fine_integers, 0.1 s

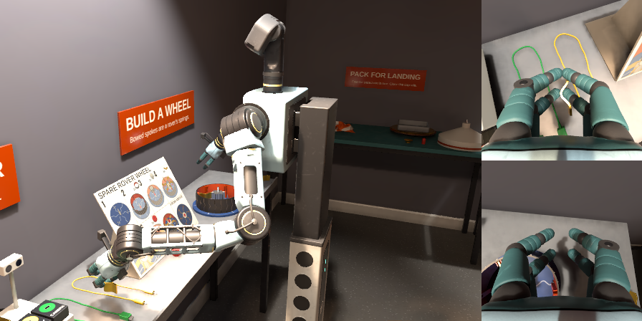R 455 -338 166, 65 -17 -74, 0 -97 23, 20, tips 19 -18 131, 19 18 131, -19 18 131, -19 -18 131. L 381 493 87, 63 -24 -74, -36 -93 0, 0, tips 19 7 130, 19 -6 130, -19 -9 131, -19 8 131. Base. Camera -326 1339 762, 32 -90 -30, -94 -34 2
45509,-33795,16639,27439,1140,10114,1983,1863,-1809,13067,1857,1794,13072,-1857,1782,13123,-1857,-1765,13067,38051,49345,8688,27663,-5233,10679,0,1858,743,13013,1857,-649,13011,-1857,-888,13109,-1857,826,13142,0,0,0

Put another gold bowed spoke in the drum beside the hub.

45518,-33806,16662,27440,1141,10114,1983,1908,-1789,13024,1857,1871,13088,-1857,1816,13133,-1857,-1755,13068,38060,49340,9556,27623,-5244,10692,0,1858,659,12977,1857,-406,12911,-1857,-307,12880,-1857,238,12909,-4,15,3
